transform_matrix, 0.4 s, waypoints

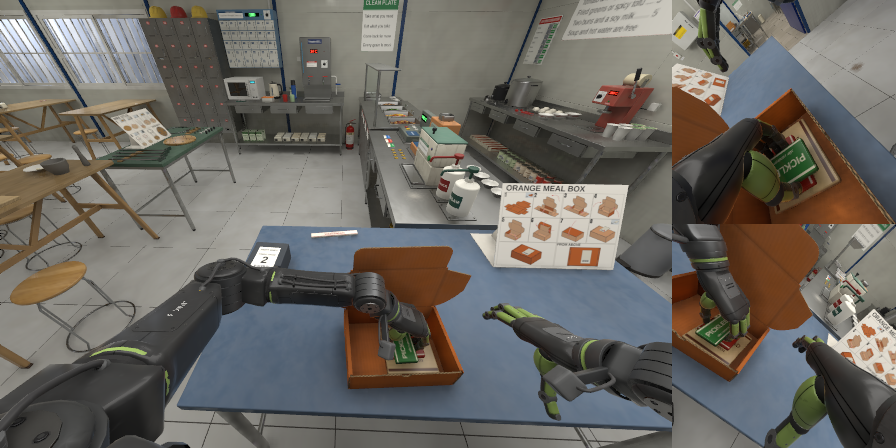R 378 -247 158, -1 0 -100, 94 35 -1, 96, tips 15 -36 106, 21 130 107, 4 130 108, -13 131 104, -31 125 83. L 406 -64 46, 0 0 -100, -31 95 0, 50, tips 15 -11 125, 21 -76 125, 4 -76 125, -12 -76 122, -28 -71 109. Base. Camera 106 23 626, 76 23 -61, 29 -96 0
right matrix: -0.350 0.937 -0.006 0.378 0.937 0.350 0.001 -0.247 0.004 -0.005 -1.000 0.158; gripper: 0.096; thumb: 0.015 -0.036 0.106; index: 0.021 0.130 0.107; middle: 0.004 0.130 0.108; ring: -0.013 0.131 0.104; little: -0.031 0.125 0.083
left matrix: -0.950 -0.311 -0.003 0.406 -0.311 0.950 0.001 -0.064 0.003 0.001 -1.000 0.046; gripper: 0.050; thumb: 0.015 -0.011 0.125; index: 0.021 -0.076 0.125; middle: 0.004 -0.076 0.125; ring: -0.012 -0.076 0.122; little: -0.028 -0.071 0.109
base: 0.000 0.000 0.000

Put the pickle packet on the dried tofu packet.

right matrix: -0.350 0.937 -0.006 0.378 0.937 0.350 0.000 -0.248 0.002 -0.006 -1.000 0.158; thumb: 0.015 -0.036 0.107; index: 0.021 0.129 0.107; little: -0.030 0.125 0.083
left matrix: -0.950 -0.312 -0.002 0.406 -0.312 0.950 0.001 -0.064 0.002 0.001 -1.000 0.046; gripper: 0.068; thumb: 0.015 -0.001 0.125; index: 0.021 -0.090 0.126; middle: 0.004 -0.089 0.125; ring: -0.012 -0.085 0.122; little: -0.028 -0.086 0.109
